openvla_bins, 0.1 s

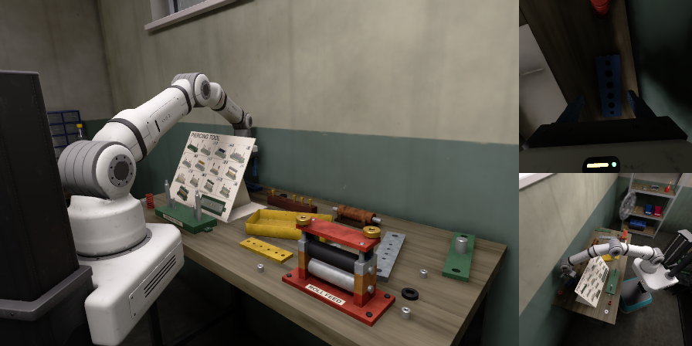R -59 8 1353, 5 97 24, 83 -18 52, 80. Base. Camera 402, -5 -97 -25

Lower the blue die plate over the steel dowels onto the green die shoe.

128 131 128 128 128 128 186 128 128 128
